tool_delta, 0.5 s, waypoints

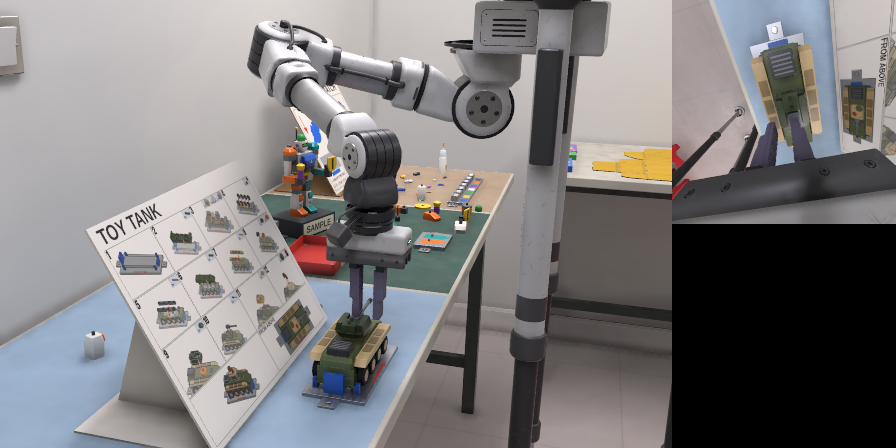R 48 430 1034, -1 100 0, -95 -1 31, 19. Base. Camera 520, 0 28 96, 100 -1 0

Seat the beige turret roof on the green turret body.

R487512456501500496526 B500500500
